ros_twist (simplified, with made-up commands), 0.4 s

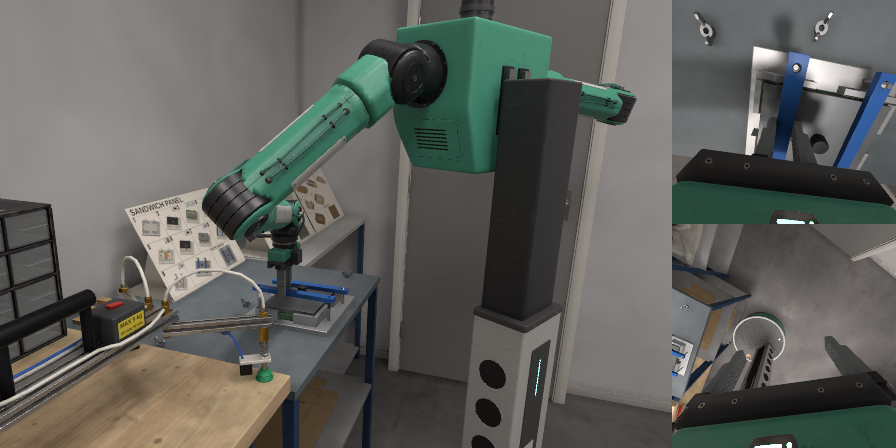R 285 -488 462, 0 0 -100, -35 -94 0, 110. L 386 286 84, 0 1 -100, 50 -87 -1, 22. Base. Camera -576 971 550, 72 -65 -24, -66 -75 2

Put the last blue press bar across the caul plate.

right_twist: {linear: {x: 0.000, y: 0.000, z: 0.000}, angular: {x: 0.00, y: 0.00, z: 0.00}}
right_gripper: {position: 0.110}
left_twist: {linear: {x: 0.000, y: 0.001, z: -0.025}, angular: {x: 0.00, y: 0.00, z: 0.00}}
left_gripper: {position: 0.000}
cmd_vel: {linear: {x: 0.000, y: 0.000}, angular: {z: 0.000}}
